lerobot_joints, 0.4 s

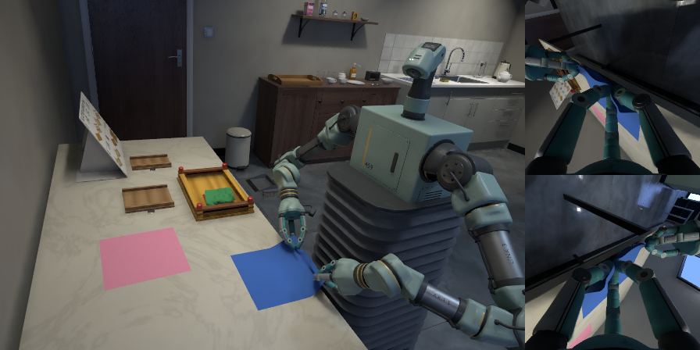R joints 18 44 -44 136 76 -70 18, 334 -44 29, 20 75 -63, 34 55 76, 0, tips 0 -5 148, 6 7 149, -7 6 148. L joints 15 55 -38 132 91 -61 -2, 338 114 29, 16 -76 -63, -32 56 -76, 0, tips 0 5 149, 7 -6 149, -8 -7 149. Torso joints 340. Base. Camera 867 716 693, -42 -80 -43, -90 42 9
{"right_j1.pos": 17.7, "right_j2.pos": 43.5, "right_j3.pos": -43.9, "right_j4.pos": 136.0, "right_j5.pos": 76.1, "right_j6.pos": -69.8, "right_j7.pos": 17.6, "right_grip.pos": 0, "right_thumb_x.pos": 0.0, "right_thumb_y.pos": -5.5, "right_thumb_z.pos": 148.2, "right_index_x.pos": 6.3, "right_index_y.pos": 6.7, "right_index_z.pos": 148.7, "right_middle_x.pos": -7.4, "right_middle_y.pos": 5.8, "right_middle_z.pos": 148.2, "left_j1.pos": 14.5, "left_j2.pos": 55.5, "left_j3.pos": -38.0, "left_j4.pos": 131.9, "left_j5.pos": 91.5, "left_j6.pos": -60.8, "left_j7.pos": -2.0, "left_grip.pos": 0, "left_thumb_x.pos": 0.0, "left_thumb_y.pos": 5.1, "left_thumb_z.pos": 148.8, "left_index_x.pos": 6.8, "left_index_y.pos": -6.1, "left_index_z.pos": 149.0, "left_middle_x.pos": -7.8, "left_middle_y.pos": -6.5, "left_middle_z.pos": 149.2, "t1.pos": 339.9, "forward.pos": 0.0, "left.pos": 0.0, "turn_left.pos": 0.0}

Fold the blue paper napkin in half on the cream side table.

{"right_j1.pos": 33.1, "right_j2.pos": 43.7, "right_j3.pos": -46.8, "right_j4.pos": 123.7, "right_j5.pos": 107.0, "right_j6.pos": -73.4, "right_j7.pos": 26.3, "right_grip.pos": 0, "right_thumb_x.pos": 0.0, "right_thumb_y.pos": 4.5, "right_thumb_z.pos": 143.4, "right_index_x.pos": -5.2, "right_index_y.pos": -2.6, "right_index_z.pos": 141.8, "right_middle_x.pos": 2.4, "right_middle_y.pos": -1.4, "right_middle_z.pos": 141.7, "left_j1.pos": 33.0, "left_j2.pos": 53.4, "left_j3.pos": -45.6, "left_j4.pos": 118.8, "left_j5.pos": 121.5, "left_j6.pos": -72.9, "left_j7.pos": 10.4, "left_grip.pos": 0, "left_thumb_x.pos": 0.0, "left_thumb_y.pos": -5.8, "left_thumb_z.pos": 143.5, "left_index_x.pos": -4.0, "left_index_y.pos": 1.9, "left_index_z.pos": 142.2, "left_middle_x.pos": 4.8, "left_middle_y.pos": 3.0, "left_middle_z.pos": 141.9, "t1.pos": 340.2, "forward.pos": 0.0, "left.pos": 0.1, "turn_left.pos": 0.0}
